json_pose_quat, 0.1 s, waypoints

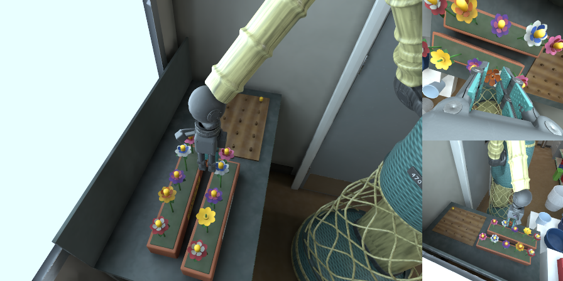R 729 -207 279, 1 -1 -100, -42 -91 0, 27. Base. Camera 808 222 912, -13 -62 -78, -97 22 -2
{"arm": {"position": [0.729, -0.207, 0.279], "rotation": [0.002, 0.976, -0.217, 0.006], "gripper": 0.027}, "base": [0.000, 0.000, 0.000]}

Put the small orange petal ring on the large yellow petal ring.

{"arm": {"position": [0.747, -0.156, 0.284], "rotation": [-0.001, 0.973, -0.230, 0.005], "gripper": 0.025}, "base": [0.000, 0.000, 0.001]}
